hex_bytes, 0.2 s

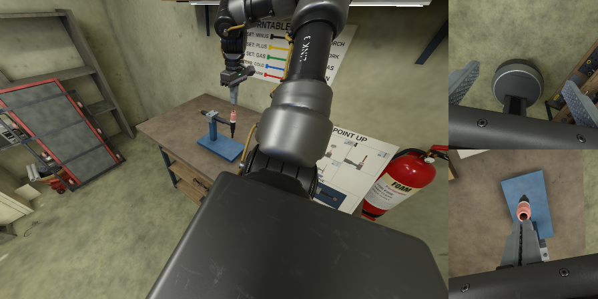R 41 300 620, 4 100 -2, -64 1 -77, 1. L -562 340 74, 0 100 0, 41 0 91, 110. Base. Head -66 43. Camera 1444, 0 68 73, 100 0 0

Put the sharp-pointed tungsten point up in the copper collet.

7F47F8904800800800FFF800800800800800800000800800800800800
